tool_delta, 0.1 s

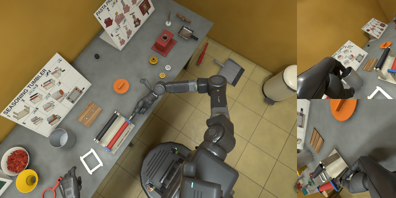R -95 1144 249, -57 0 -82, -30 93 21, 0, tips 15 40 124, 17 51 126, 6 44 68, -10 41 61, -21 40 55. L -339 985 -67, -16 89 43, 31 46 -83, 25, tips 15 -19 124, 15 -75 125, 6 -44 74, -10 -40 66, -21 -39 60. Base. Camera 1225, -1 96 29, 100 1 0

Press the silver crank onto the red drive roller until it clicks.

R500502506500500500500t501505498i500497499m500500500r500500501l500500500 L500500500500500500501t500500500i500500500m499500500r500500500l500500500 B500500500
